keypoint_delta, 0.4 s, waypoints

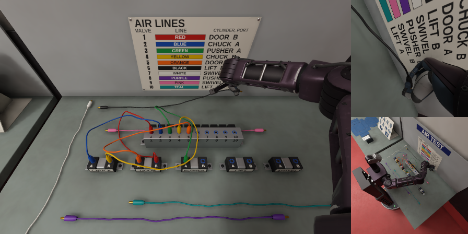R 243 445 508, 52 85 0, -4 3 100, 4, tips 15 27 90, 15 49 92, 6 38 52, -8 35 47, -18 35 42. Base. Head 0 50. Camera 535, 0 77 64, 100 0 0

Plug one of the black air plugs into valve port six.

R505396474431527497429529487t501517491i504483489m500500500r500501500l501499501 B500500500 E501500
